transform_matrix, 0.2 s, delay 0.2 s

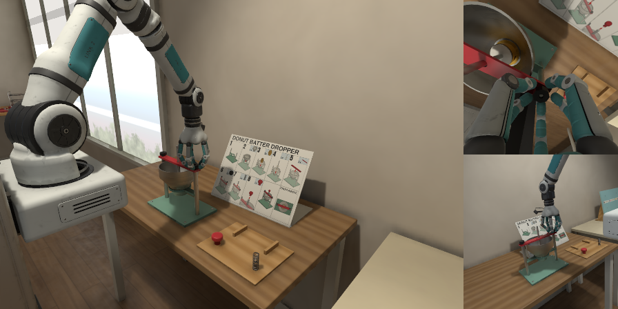R 540 128 227, 0 0 -100, -40 -92 0, 35, tips 0 -25 146, 25 -8 146, 16 21 147, -14 20 145, -22 -7 146. Base. Camera -89 -681 609, 68 66 -32, 70 -72 -1
matrix: 0.916 -0.402 -0.001 0.540 -0.402 -0.916 -0.004 0.128 0.001 0.004 -1.000 0.227; gripper: 0.035; thumb: 0.000 -0.025 0.146; index: 0.025 -0.008 0.146; middle: 0.016 0.021 0.147; ring: -0.014 0.020 0.145; little: -0.022 -0.007 0.146
base: 0.000 0.000 0.000

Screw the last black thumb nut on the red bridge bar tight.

matrix: 0.900 0.437 0.000 0.539 0.437 -0.900 -0.001 0.128 0.000 0.001 -1.000 0.228; index: 0.024 -0.008 0.147; middle: 0.015 0.021 0.147; ring: -0.014 0.020 0.146; little: -0.023 -0.008 0.146
